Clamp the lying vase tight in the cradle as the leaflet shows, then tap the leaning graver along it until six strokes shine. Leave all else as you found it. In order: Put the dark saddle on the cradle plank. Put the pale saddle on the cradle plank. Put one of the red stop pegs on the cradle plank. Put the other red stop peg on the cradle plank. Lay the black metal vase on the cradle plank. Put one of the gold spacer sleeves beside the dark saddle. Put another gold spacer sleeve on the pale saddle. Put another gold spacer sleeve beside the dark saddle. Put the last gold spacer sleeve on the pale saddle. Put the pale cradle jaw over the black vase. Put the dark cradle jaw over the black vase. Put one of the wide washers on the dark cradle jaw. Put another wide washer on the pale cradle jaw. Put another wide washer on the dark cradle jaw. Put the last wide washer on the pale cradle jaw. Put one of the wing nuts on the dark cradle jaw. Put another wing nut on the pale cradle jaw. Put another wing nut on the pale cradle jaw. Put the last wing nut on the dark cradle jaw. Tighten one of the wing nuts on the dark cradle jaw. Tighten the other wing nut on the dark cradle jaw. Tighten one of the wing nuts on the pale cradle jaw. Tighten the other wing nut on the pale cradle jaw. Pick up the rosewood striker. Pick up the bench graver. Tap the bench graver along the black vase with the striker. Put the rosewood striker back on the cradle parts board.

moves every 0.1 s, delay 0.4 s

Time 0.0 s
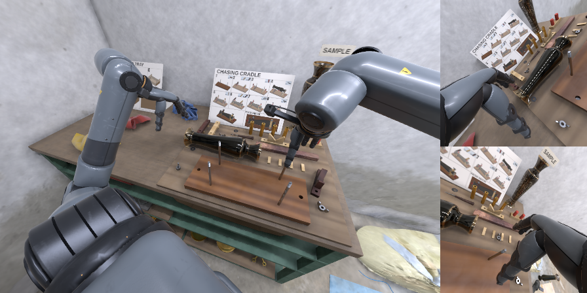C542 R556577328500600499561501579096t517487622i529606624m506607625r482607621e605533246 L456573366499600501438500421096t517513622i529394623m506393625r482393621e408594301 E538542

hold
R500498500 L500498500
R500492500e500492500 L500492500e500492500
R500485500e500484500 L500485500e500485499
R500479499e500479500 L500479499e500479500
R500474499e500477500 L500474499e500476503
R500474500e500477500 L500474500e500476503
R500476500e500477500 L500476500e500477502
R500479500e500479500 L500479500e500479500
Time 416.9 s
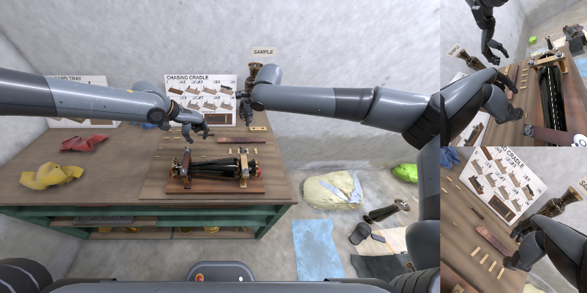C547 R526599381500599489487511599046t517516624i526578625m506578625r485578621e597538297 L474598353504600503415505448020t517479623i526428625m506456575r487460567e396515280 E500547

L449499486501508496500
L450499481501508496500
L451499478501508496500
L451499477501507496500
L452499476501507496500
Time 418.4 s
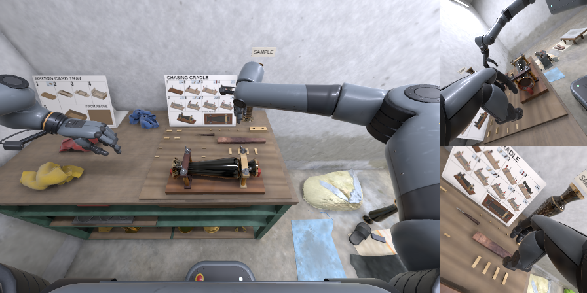C547 R520600387502599487500513599046t517516624i526578625m506578625r485578621e585540305 L404596332524597505405524483020t517479623i526428625m506456575r487460567e377529247 E500547

hold
B503500500
B512500500
B521500500
B522500501
hold
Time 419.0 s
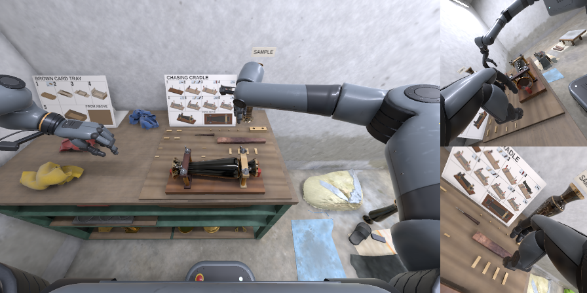C547 R520600387502599487500513599046t517516624i526578625m506578625r485578621e585540305 L402596331524597504404524484020t517479623i526428625m506456575r487460567e377529246 E500547

hold
hold
hold
hold
hold
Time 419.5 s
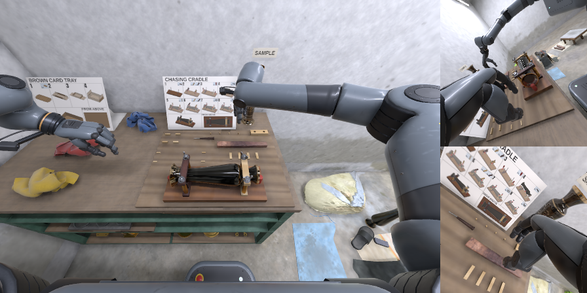C547 R520601386502599486500514599046t517515624i526578625m506578625r485578621e585539302 L402597330524597504404524483020t517479623i526428625m506456575r487460567e377529244 E500547

hold
hold
hold
hold
R500493501
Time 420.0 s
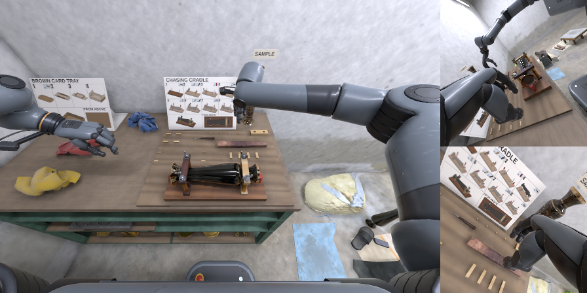C547 R520600387502599487500513599046t517515624i526578625m506578625r485578621e585540304 L402596331524597504404524484020t517479623i526428625m506456575r487460567e376529246 E500547

R500489501
R500497500
R500513499
R501526499
R501531501
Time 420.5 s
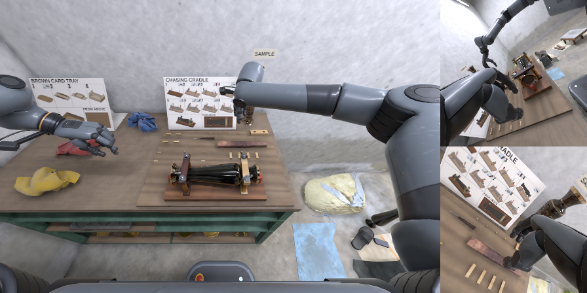C547 R520599387502599487500513599046t517515624i526578625m506578625r485578621e585539305 L402596331524597505404524484020t517479623i526428625m506456575r487460567e376529247 E500547

R500533501
R500533500e496513503
R500533499e497513502
R500532499e497514502
R500531500
